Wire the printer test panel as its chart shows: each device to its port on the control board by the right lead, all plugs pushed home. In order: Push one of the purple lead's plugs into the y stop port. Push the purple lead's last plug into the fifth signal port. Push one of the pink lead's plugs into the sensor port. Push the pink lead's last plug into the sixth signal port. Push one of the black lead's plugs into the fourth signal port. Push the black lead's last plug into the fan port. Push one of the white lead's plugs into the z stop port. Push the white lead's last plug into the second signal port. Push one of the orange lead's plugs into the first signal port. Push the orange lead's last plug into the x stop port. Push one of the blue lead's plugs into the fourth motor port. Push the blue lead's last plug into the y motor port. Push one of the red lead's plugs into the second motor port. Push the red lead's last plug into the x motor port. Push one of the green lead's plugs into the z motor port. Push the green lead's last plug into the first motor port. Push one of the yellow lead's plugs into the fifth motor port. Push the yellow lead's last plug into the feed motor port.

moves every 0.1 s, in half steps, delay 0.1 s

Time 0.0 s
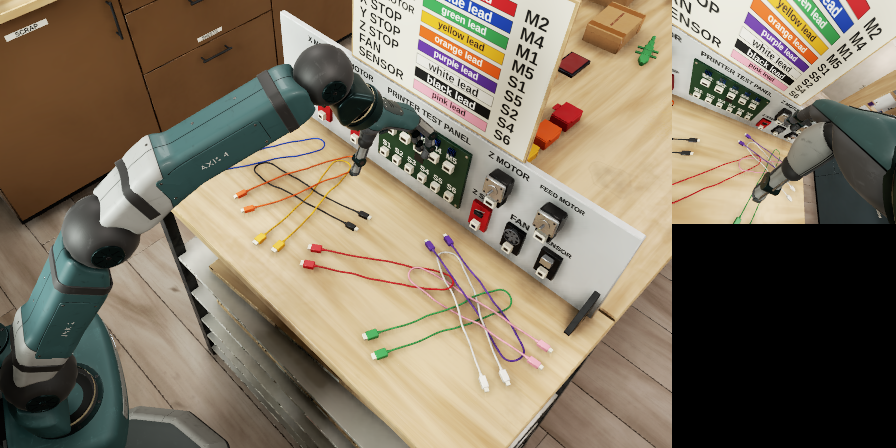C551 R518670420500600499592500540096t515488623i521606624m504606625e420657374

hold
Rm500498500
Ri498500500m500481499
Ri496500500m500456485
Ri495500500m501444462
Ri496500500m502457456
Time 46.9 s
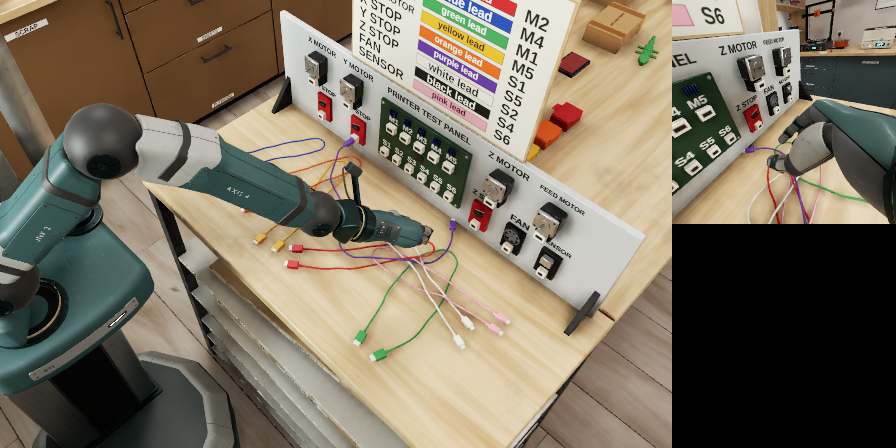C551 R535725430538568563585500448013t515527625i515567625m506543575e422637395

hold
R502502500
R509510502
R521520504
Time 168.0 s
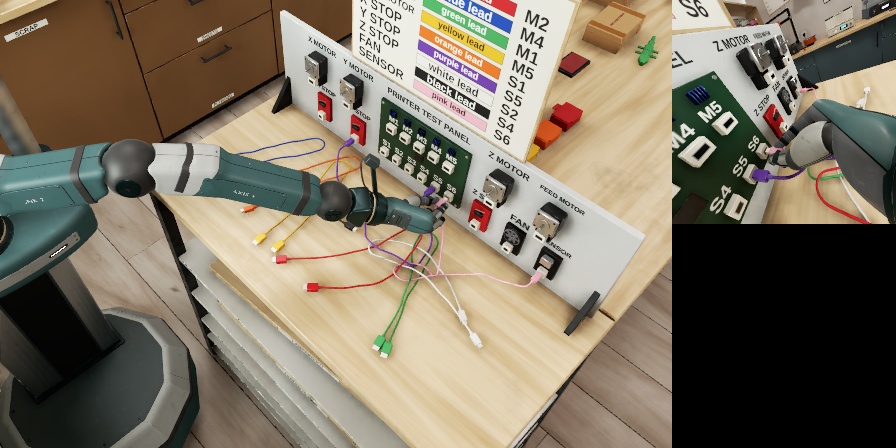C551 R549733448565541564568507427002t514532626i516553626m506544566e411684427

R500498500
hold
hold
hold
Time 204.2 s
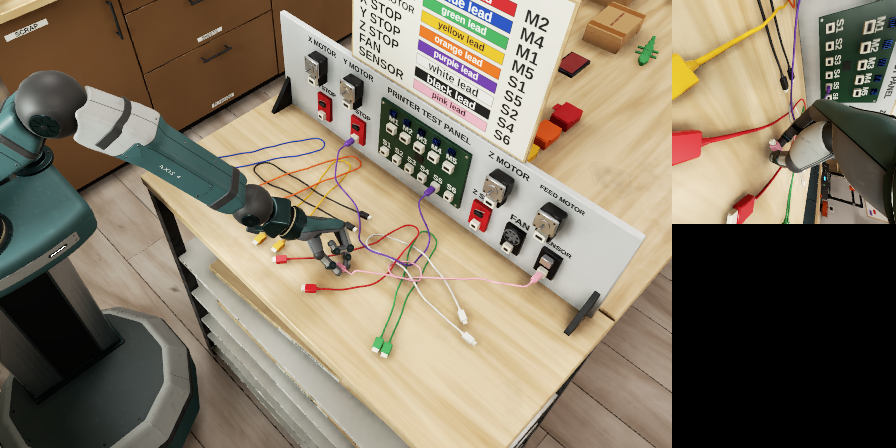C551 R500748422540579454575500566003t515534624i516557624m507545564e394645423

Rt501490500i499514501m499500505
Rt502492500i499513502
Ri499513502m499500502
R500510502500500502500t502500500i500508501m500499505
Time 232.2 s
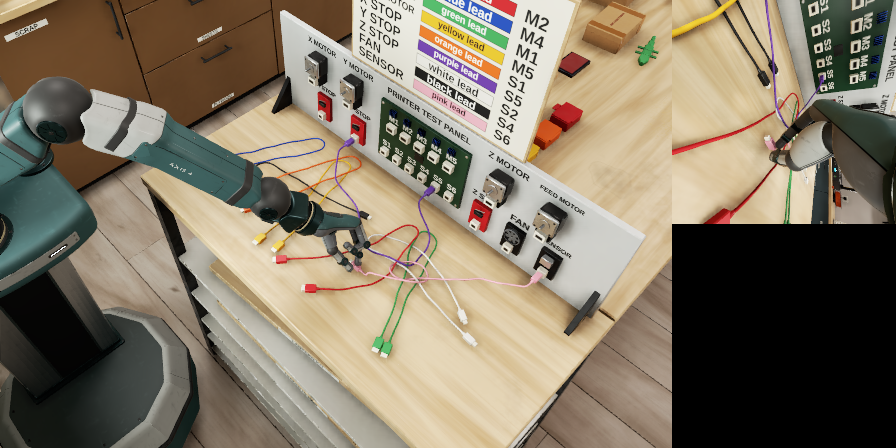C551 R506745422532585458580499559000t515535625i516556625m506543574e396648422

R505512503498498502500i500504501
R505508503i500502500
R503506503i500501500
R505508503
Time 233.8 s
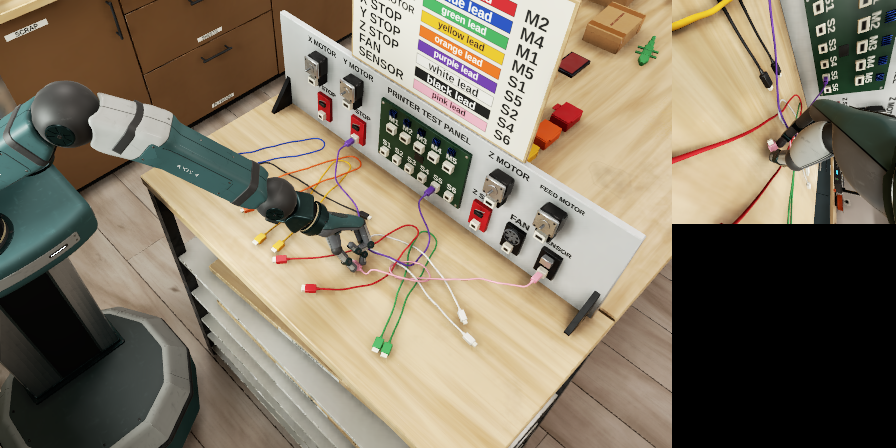C551 R507747423532585458580500560001t515535625i516558625m506544574e397650423

R498498500504504491500t500499499i500502500
R496498499511510477500
R493500495519516465500
R492502493526518458500
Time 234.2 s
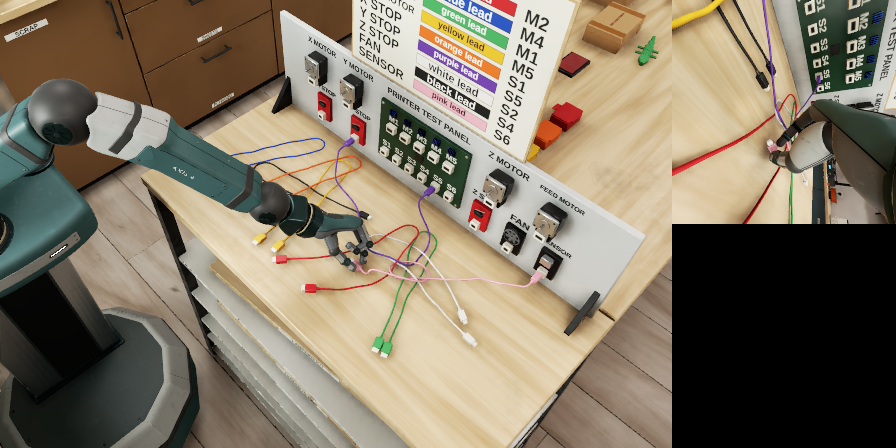C551 R507747423537584460581492558002t515534624i516559625m506544574e396649423

R492504493524516460500t500501500i500499500
R493504495516510470500t500504499i500496499m500500497
R495504497509504484500t500501500i500499500m500500499
R500504498t500503499i500497499m500500498
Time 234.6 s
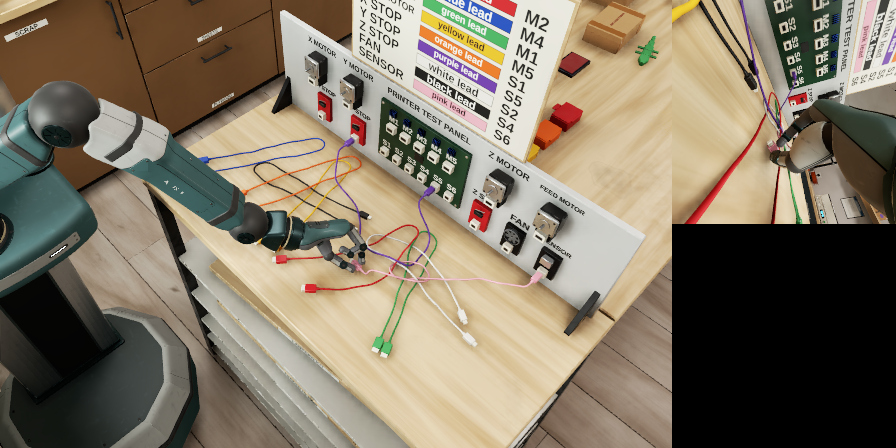C551 R506747423554578468581462545001t515535624i516558625m506544574e397649422

R502502498498500502500m500500497
R502502500494498510500i500499500
R504502501491496516500t501500500m500500497
R505502503488494521500
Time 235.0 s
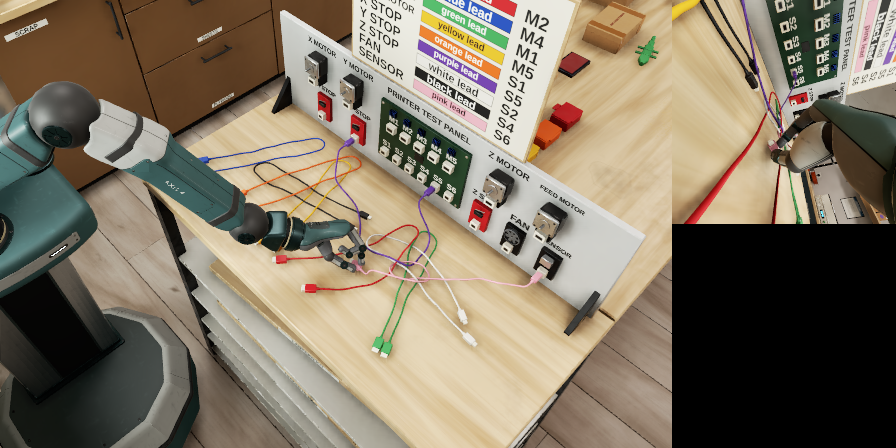C551 R506747422554578468581463545000t515537623i516557625m506544570e397649422

R505504503488492521500i500498499
R502504502488492521500t500501500m500500499
R502506502488492521500i501497499m500500498
R503506503486490521500
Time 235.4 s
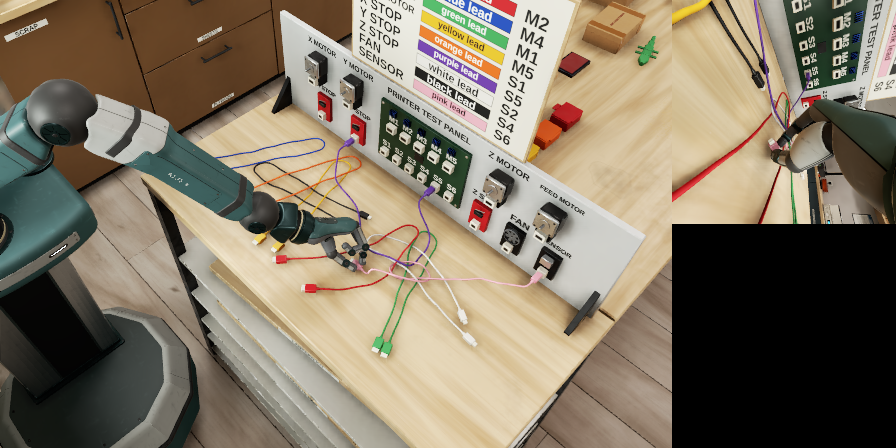C551 R507747423543582463583481553000t515537623i516558625m506544569e396649422

R501508504486488521500t501501500m500500498
R501508504486488521500
R498510502490490519500i500496499
R498510502493492514500
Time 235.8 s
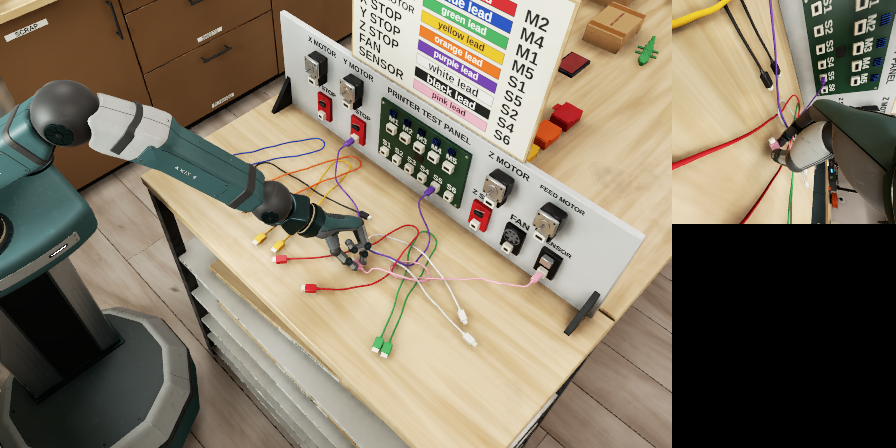C551 R507747423535584458579498561000t515538623i516559625m507544567e397650423

R498510500495494507500t501500501
hold
hold
R498510500500500502500
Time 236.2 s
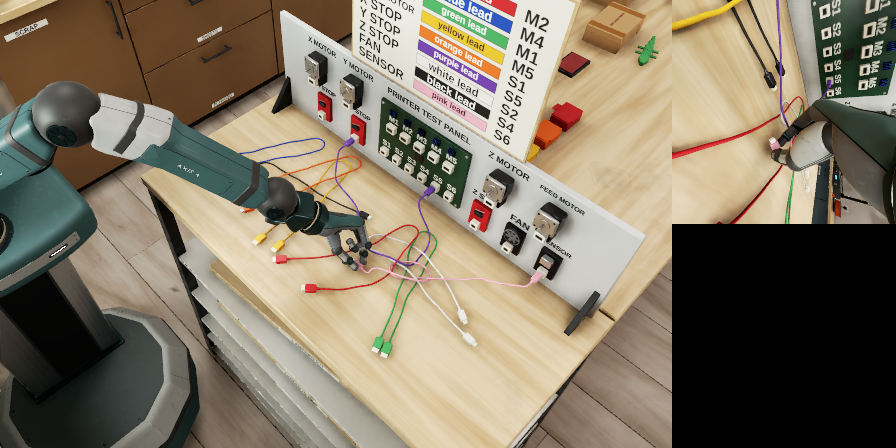C551 R507747423533584456578503563000t514538623i516559625m507544567e397650423

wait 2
R500510500
R502510502
R503510503
R503508503
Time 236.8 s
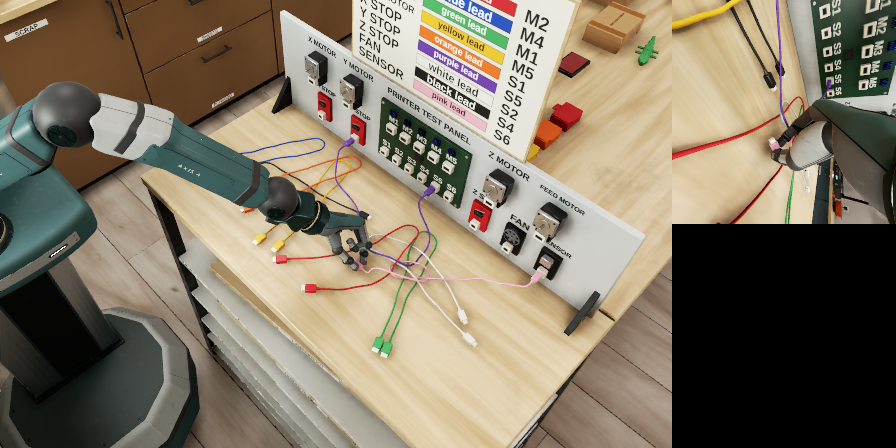C551 R508747424532584456578503563000t514538624i516559625m507544567e398651423

R503508503
hold
hold
R502508502507506503500t502503499
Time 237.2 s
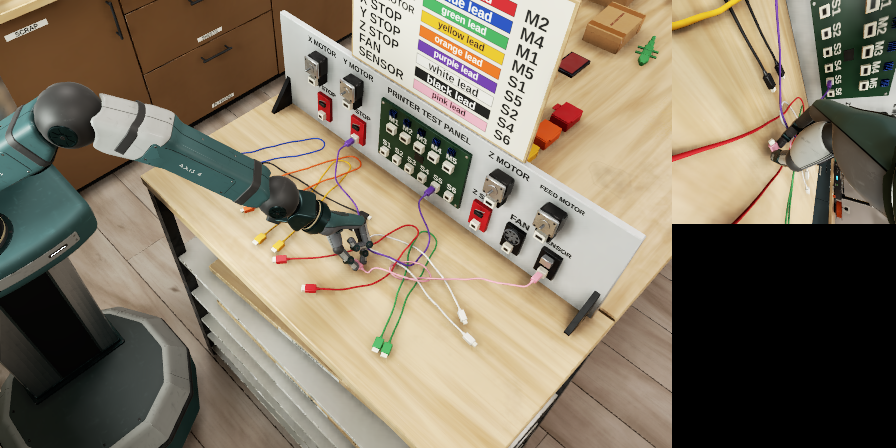C551 R508747424532584456578503563000t514536624i516557625m507544566e398651423

R506508501515514505500t502502499i500498499
R508508500520522508500t503502499
R508508500523524509500i500499500
R511508502523526511500m500500501
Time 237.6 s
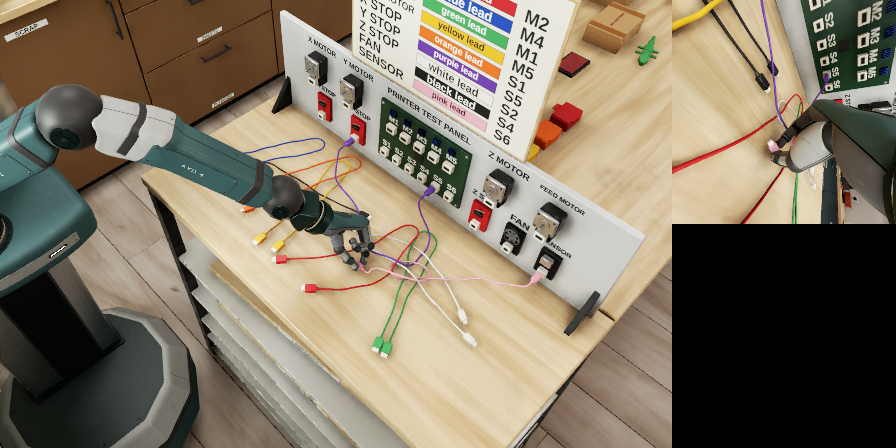C551 R508747424527587460582501558000t513535624i516557624m507544566e399652423

R511508502523526511500i500501500
R508508500523528509500
R508508500522528507500
R508508500522528507500
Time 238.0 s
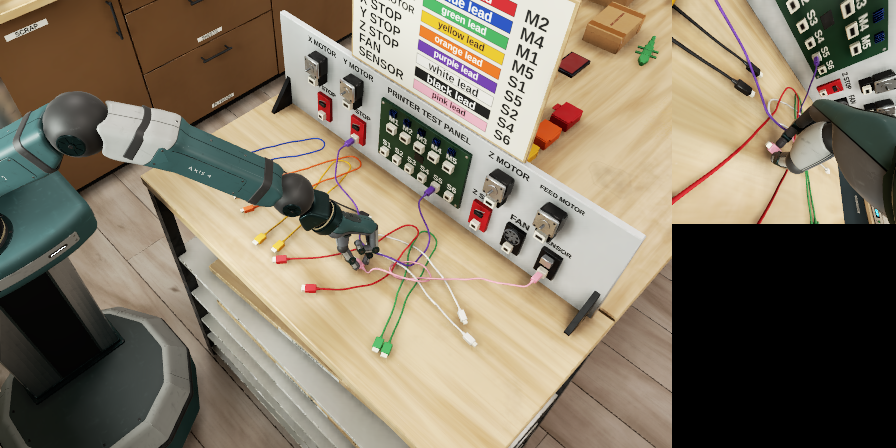C551 R509747424512595472592500540002t513534624i516557624m507544567e400655422

R508508500522530507500
R508508498524530505500
R508508498523530503500
R505504497523530501500
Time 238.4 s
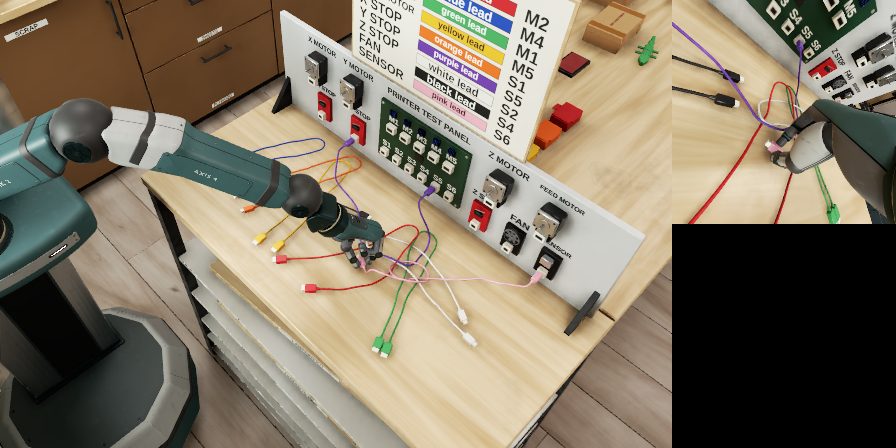C551 R510748424503599484597501523002t514534624i516558624m507544567e402657421

R503504497523530501500m500500501
R505504497522530499500
R505504497520530498500
R503504495518526498500
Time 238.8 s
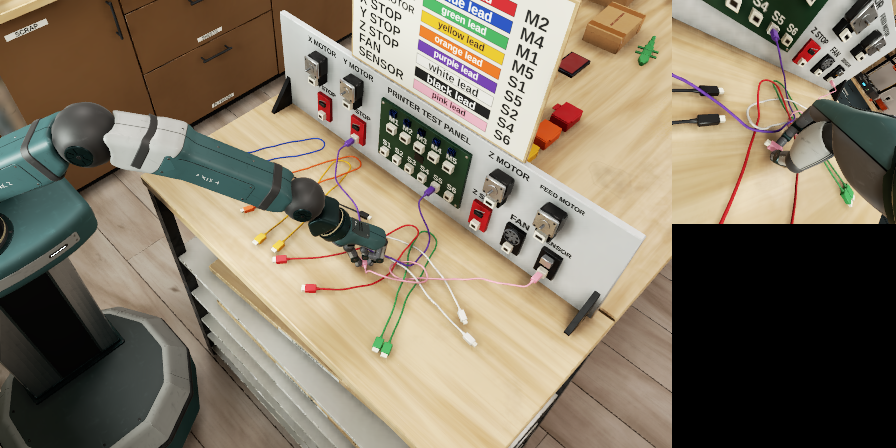C551 R511748424500600501600500498000t515535624i516558624m507544568e402658421

R501504496516522499500
R502504498t502502500
hold
hold
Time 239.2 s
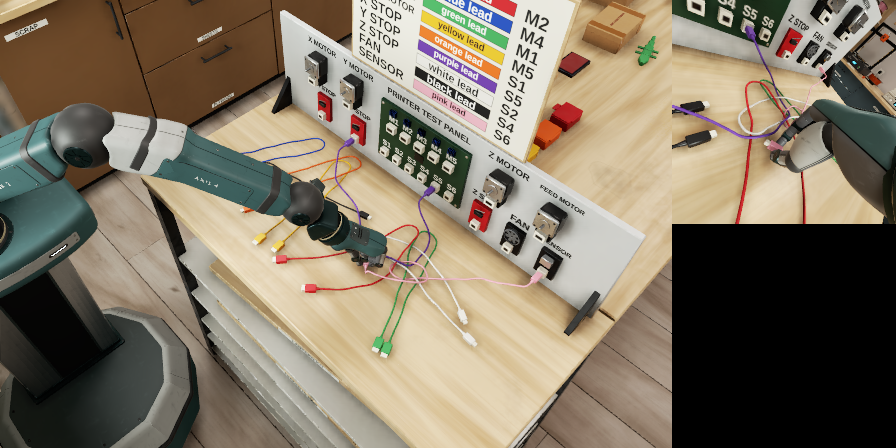C551 R512748424501599512599501484000t515536624i516558624m507544568e402658420

R498500500498496498500t502506498i500495499m500500499
R494498501494490499500t502509497i501493498m500500497
R491498504486480501500t502507498
R489498505478470503500t501502499i501497499m500500497
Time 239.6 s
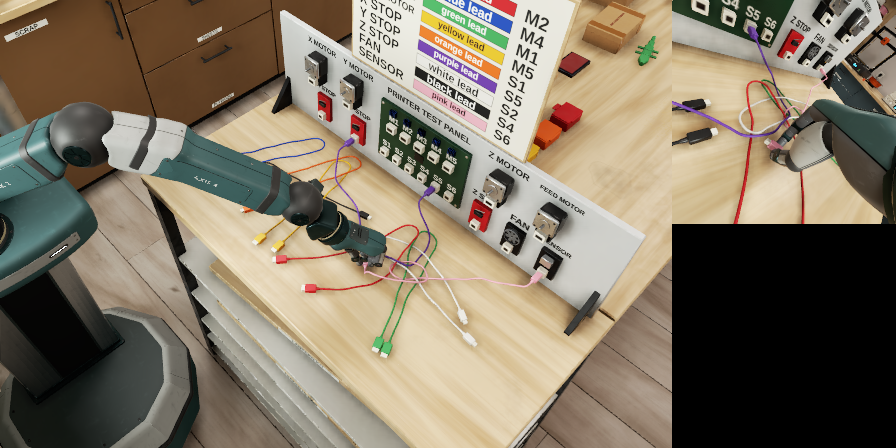C551 R511748424501600509599500487000t516537623i516558625m507544567e402657420

R487498505476466501500t500501500i500498500m500500499
R485498505475464499500
R483498506475464497500m500500501
R483500508474464495500t500503499i500497499m500500502
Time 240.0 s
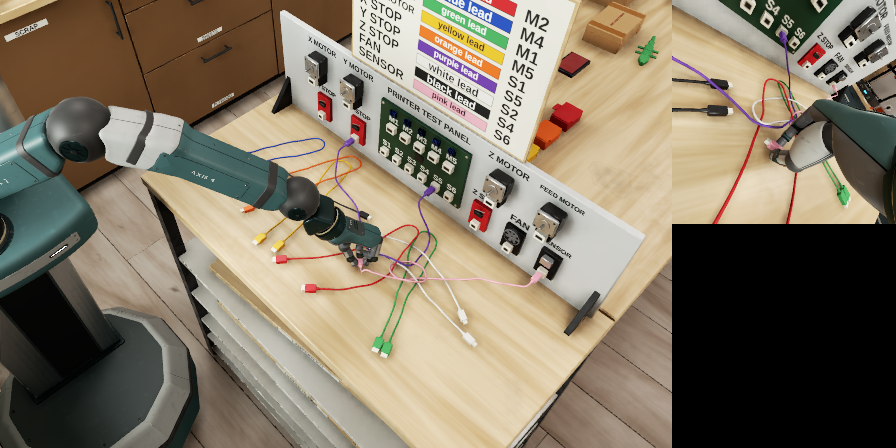C551 R508748424501600493599500510000t516536624i516558625m507544565e401655421

R483504506474466493500t500504499
R481504506476468493500
R482506504478472494500
R486506503483478496500t500504499i501495499
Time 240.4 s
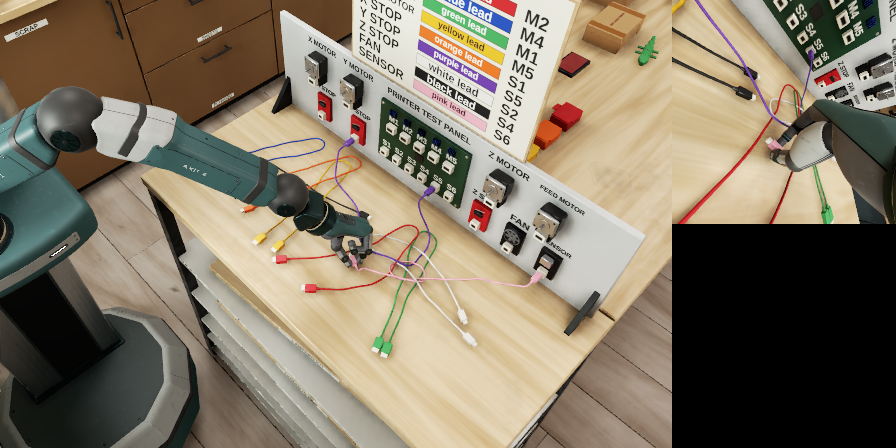C551 R505748425510597476594499535000t516537624i516558625m507544567e398651422

R492506502491488498500t500505499i501494498m500500499
Ri501492498m500501498
R498506500500500500500t500506498i501491497m500500497
Rt501507497m500501498
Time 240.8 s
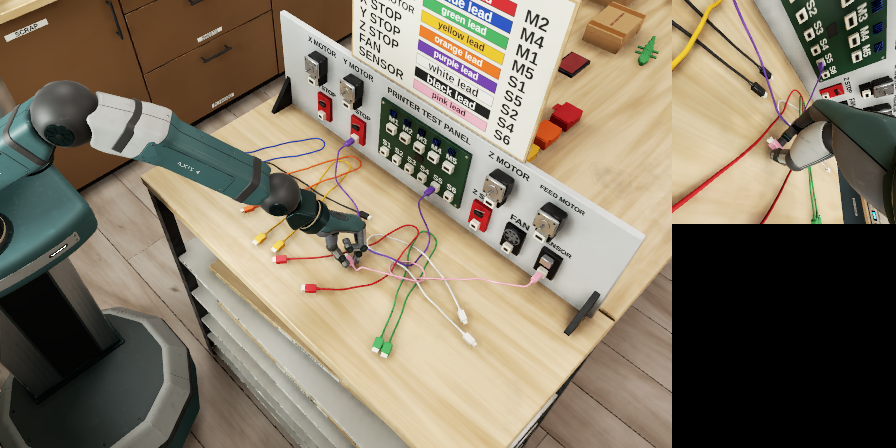C551 R504748425515594469590500544000t516537624i516558625m507544566e397650423

Rt501508497i502491497m500500498
Rt500506498i501493498
R498500500t500502500i500498500m500499500
R498496500t500499500i500501500m500500501
